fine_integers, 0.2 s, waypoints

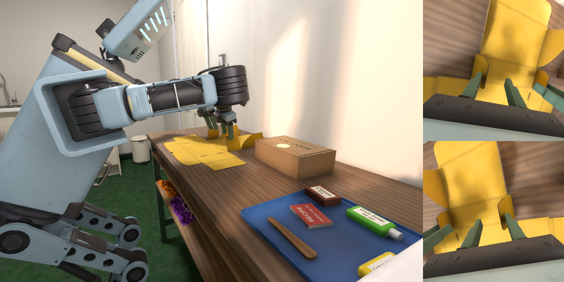R 578 -29 73, 25 23 -94, 0 -97 -23, 50. L 578 118 74, 26 -23 -94, -1 -97 24, 50. Base. Camera 111 -840 297, 41 87 -26, 90 -43 -3
57786,-2876,7305,-28831,420,-3708,4986,57813,11830,7418,28753,370,3879,5001,0,0,0

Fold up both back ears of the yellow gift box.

57753,-1383,5520,-28611,443,-3639,4977,57821,10340,5609,28567,404,3839,4992,-12,-5,2
